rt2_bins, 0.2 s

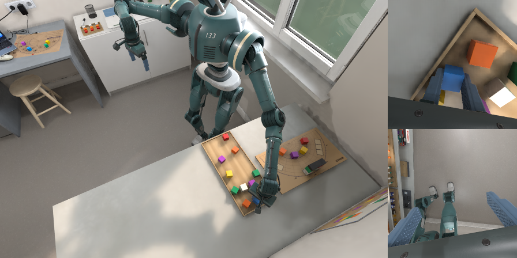R 348 -229 355, 0 0 -100, 0 -100 0, 110. L 389 626 28, -1 0 -100, 6 -100 0, 29. Base. Camera 763 606 1050, -37 -40 -83, -70 72 -3

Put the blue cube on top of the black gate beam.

0 128 128 128 128 128 128 0 128 128 131 128 128 128 207 128 128 128
